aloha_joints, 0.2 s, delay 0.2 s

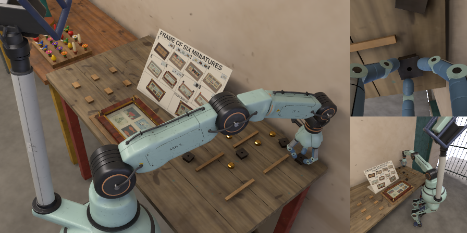R joints 52 61 40 9 73 20, 405 -546 40, 1 0 -100, 27 -96 0, 32, tips 0 -24 145, 20 12 146, -21 12 146. Torso joints 220. Base. Camera -587 -374 1075, 69 23 -69, 33 -94 1
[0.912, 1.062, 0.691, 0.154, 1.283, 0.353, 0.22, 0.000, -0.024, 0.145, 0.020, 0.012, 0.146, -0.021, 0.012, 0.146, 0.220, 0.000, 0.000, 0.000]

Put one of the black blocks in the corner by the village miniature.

[0.871, 0.803, 1.092, 0.157, 1.134, 0.583, 0.11, 0.000, -0.021, 0.144, 0.014, 0.009, 0.144, -0.016, 0.009, 0.143, 0.220, 0.000, 0.000, 0.000]
